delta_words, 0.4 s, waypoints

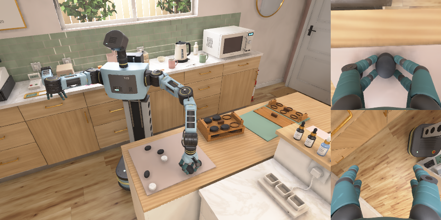R -895 735 1385, 0 100 0, 99 0 -16, 112, tips 19 -66 131, 19 66 131, -19 66 131, -19 -66 131. L 103 891 761, 0 100 0, -93 0 -37, 31, tips 19 23 130, 19 -24 131, -19 -25 131, -19 24 131. Base. Camera 916, -2 54 84, 100 4 0

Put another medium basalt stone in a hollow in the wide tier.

R right 0 L right 1 up 17 away 1 close 16t500486496i500522492m500522492r500478492 B500500500
